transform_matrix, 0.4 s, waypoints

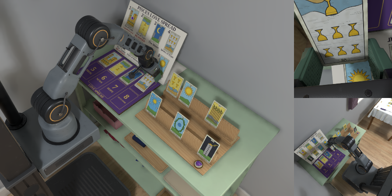R 592 -8 85, 29 -4 -96, 1 100 -4, 70. Base. Camera -141 -736 1121, 45 47 -76, 72 -69 0
matrix: -0.958 0.012 0.287 0.592 0.000 0.999 -0.042 -0.008 -0.287 -0.040 -0.957 0.085; gripper: 0.070
base: 0.000 0.000 0.000

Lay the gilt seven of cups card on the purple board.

matrix: -0.995 0.003 0.101 0.593 0.002 1.000 -0.006 0.018 -0.101 -0.005 -0.995 0.033; gripper: 0.069
base: 0.000 0.000 0.001
